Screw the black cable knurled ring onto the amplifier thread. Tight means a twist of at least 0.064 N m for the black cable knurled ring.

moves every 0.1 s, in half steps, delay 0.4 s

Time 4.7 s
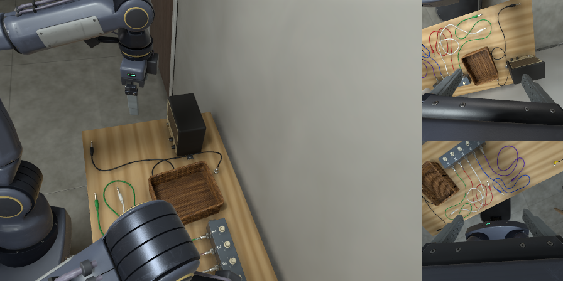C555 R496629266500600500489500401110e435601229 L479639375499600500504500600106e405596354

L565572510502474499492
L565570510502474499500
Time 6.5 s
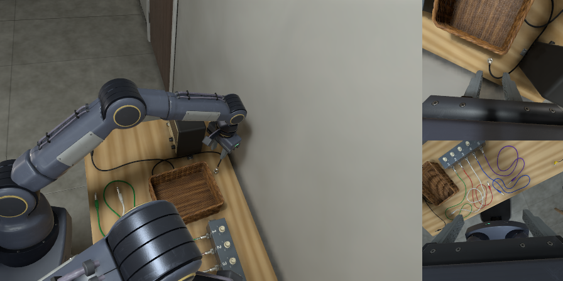C555 R497629266500600500489500401110e434601229 L540716386499600500434499575036e470633361

L496496497500500500500
L497502499
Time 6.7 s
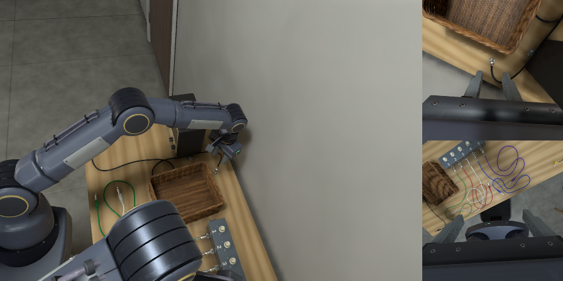C555 R497629266500600500489500401110e434601229 L543726386499600500433499574036e474639362

L497528499
L496554497
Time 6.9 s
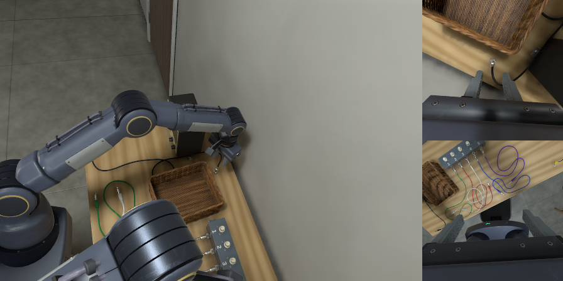C555 R497629266500600500489500401110e434601229 L543728387500600500433500574036e474640362

L496568497
L497564499
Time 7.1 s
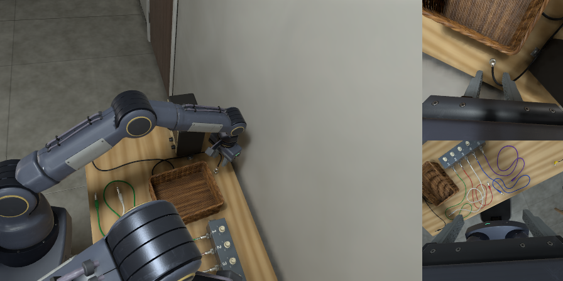C555 R497629266500600500489500401110e434601229 L543728386500600500433500574036e474640362

L497552499
L496538497
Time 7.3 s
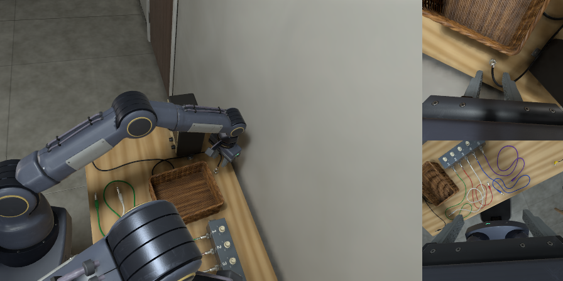C555 R497629266500600500489500401110e434601229 L543731387500600500433500574036e475642362

L497530499
L497526499
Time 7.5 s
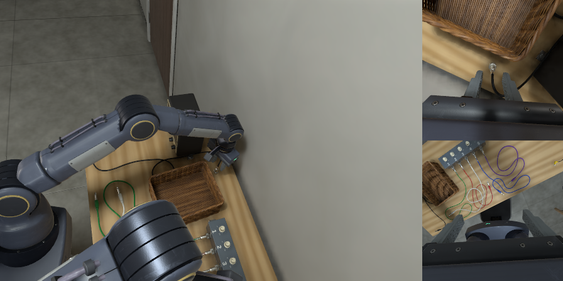C555 R497629266500600500489500401110e434601229 L543739386500600500433500574036e476646363

L499514498
hold
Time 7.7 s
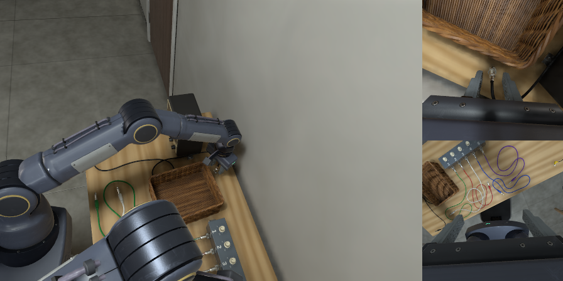C555 R497629266500600500489500401110e434601229 L543744387500600500433500574036e478649363

hold
hold
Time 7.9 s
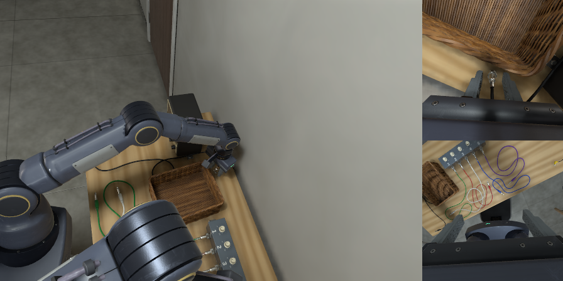C555 R497629266500600500489500401110e434601229 L543749386500600500433500574036e478651363

hold
hold
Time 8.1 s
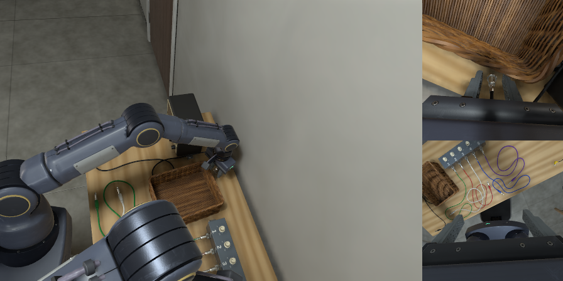C555 R497629266500600500489500401110e434601229 L543751386500600500433500574036e479653363

L496496497
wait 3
L497496499500500500497
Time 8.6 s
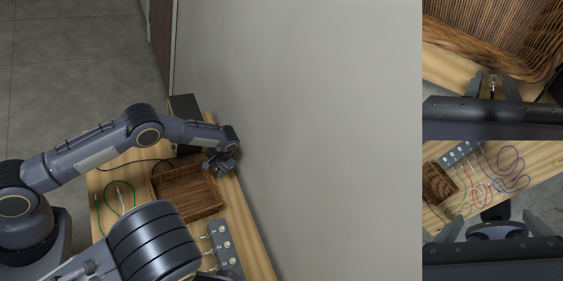C555 R497629266500600500489500401110e434601229 L543751386500600500433500574036e479653363

L497496499500500500496
hold
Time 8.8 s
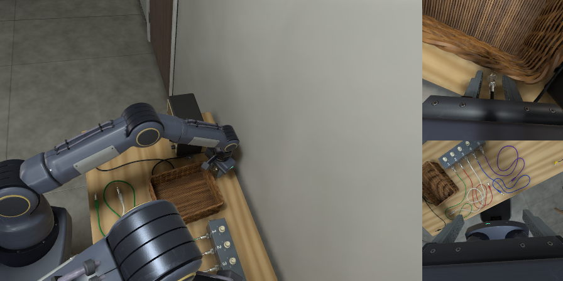C555 R497629266500600500489500401110e434601229 L543750386500600500433500574036e478652363

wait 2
L499498498500500500497
hold
L496498497500500500497
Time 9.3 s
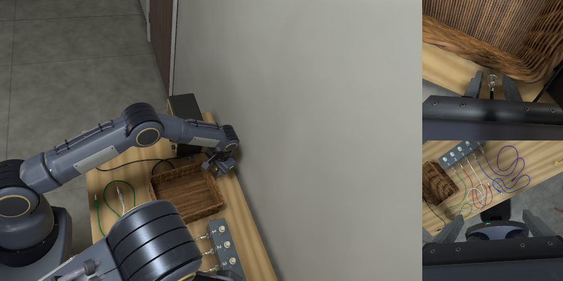C555 R497629266500600500489500401110e434601229 L543750386500600500433500574036e478652363

L496498497
L499496498500500500497
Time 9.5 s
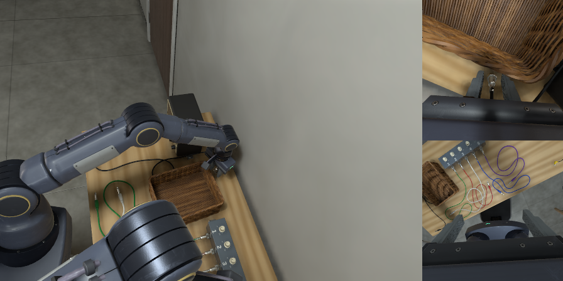C555 R497629266500600500489500401110e434601229 L543750386500600500433500574032e478652363

hold
L497498499500500500497
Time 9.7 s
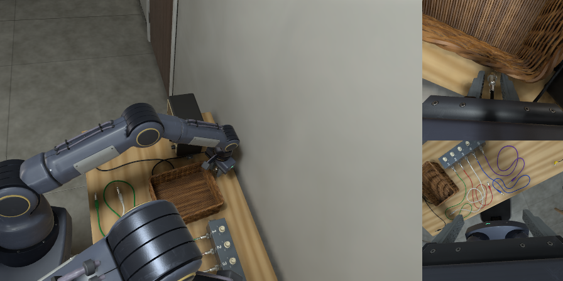C555 R497629266500600500489500401110e434601229 L543750386500600500433500574029e479653363

hold
L497498499500500500497
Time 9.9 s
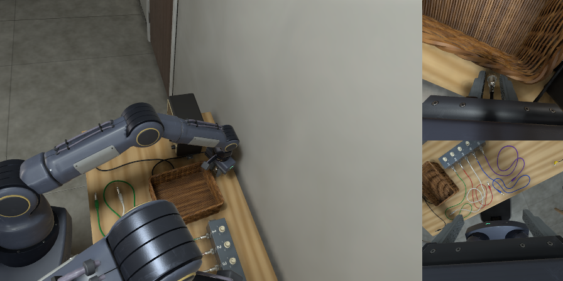C555 R497629266500600500489500401110e434601229 L543750386500600500433500574026e478652363

hold
hold
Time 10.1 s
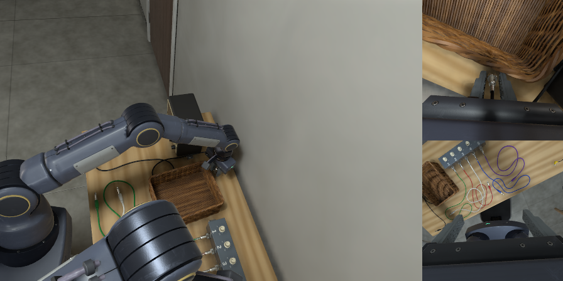C555 R497629266500600500489500401110e434601229 L543750386500600500433500574023e479653363

L498494496
L498486496
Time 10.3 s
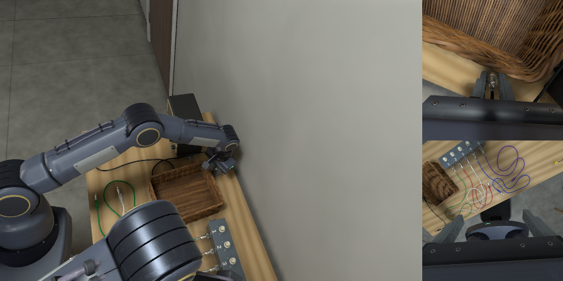C555 R497629266500600500489500401110e434601229 L543750386499600500433500574020e479653363

L502484504505500493500
L511490517516500482500
L517494523523500476500
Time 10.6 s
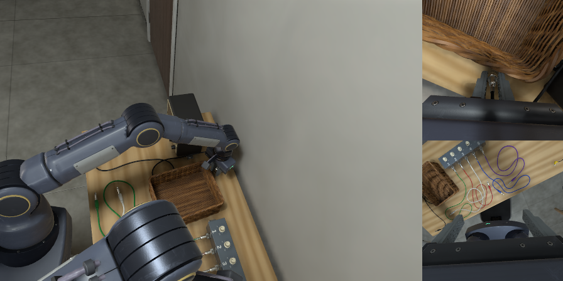C555 R497629266500600500489500401110e434601229 L543750386499600500433500574018e479653363

L520496523526500472500
L514500517520500478500
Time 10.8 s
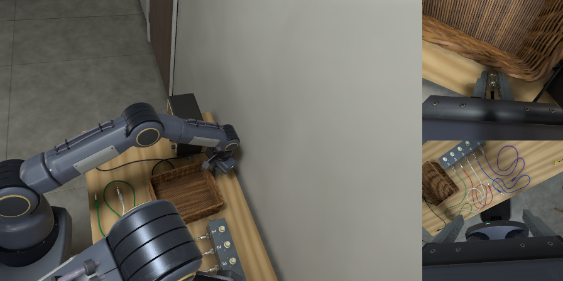C555 R497629266500600500489500401110e434601229 L543750386499600500433500574018e478652363

L507506510
L503510505
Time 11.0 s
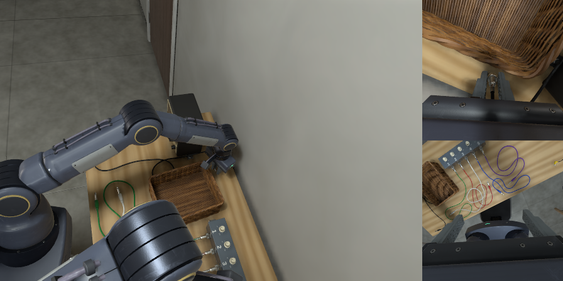C555 R497629266500600500489500401110e434601229 L544749388505600505433500574018e477649363

L503510505
L505504504
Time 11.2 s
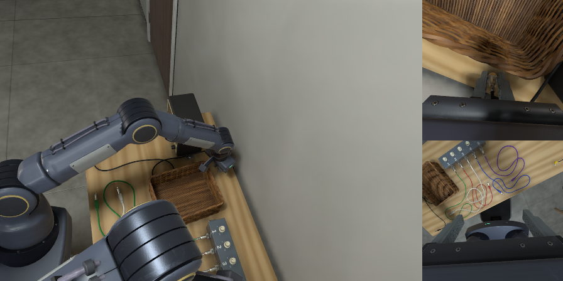C555 R497629266500600500489500401110e434601229 L546749391516598514433500574018e477645361

L505502504
L504500503
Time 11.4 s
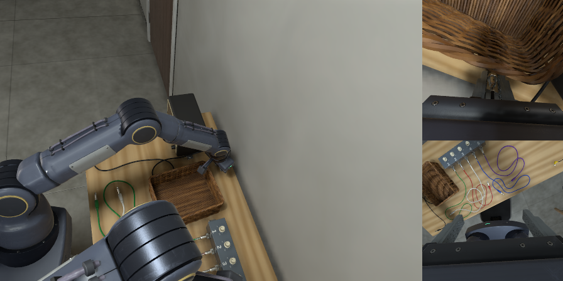C555 R497629266500600500489500401110e434601229 L548749392520596518433500574018e477645360

hold
hold
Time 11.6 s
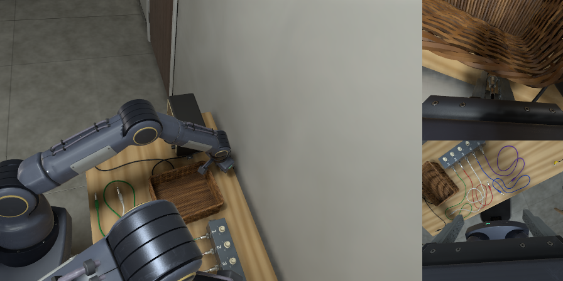C555 R497629266500600500489500401110e434601229 L548751393520596518433500574019e478646360

hold
L495478496502500499491
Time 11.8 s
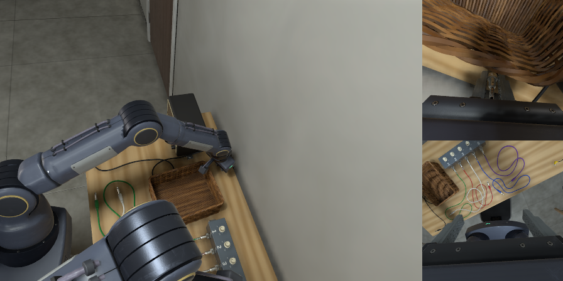C555 R497629266500600500489500401110e434601229 L549751393520596518433500574019e478647361

L492454493502500499491
L488430491500498500491
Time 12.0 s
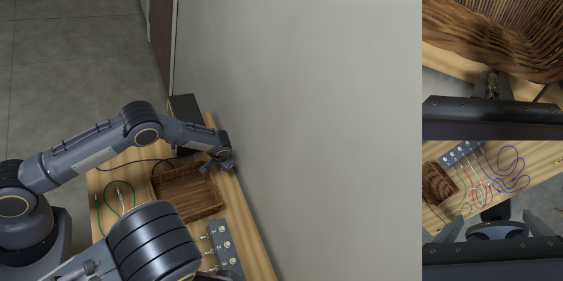C555 R497629266500600500489500401110e434601229 L549751393520596518433500574019e478648361

L481414490498494501500
L473400488496484502500
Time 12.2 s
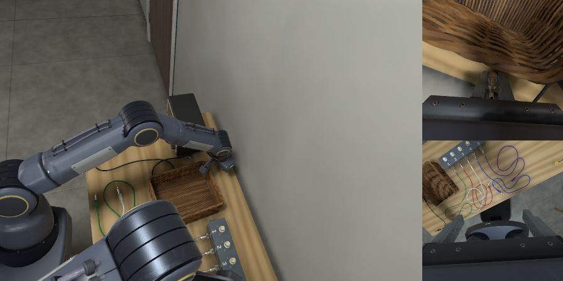C555 R497629266500600500489500401110e434601229 L549751393520596518433500574019e478648361

L461400487494472506500
L447408486491460505500e461438487
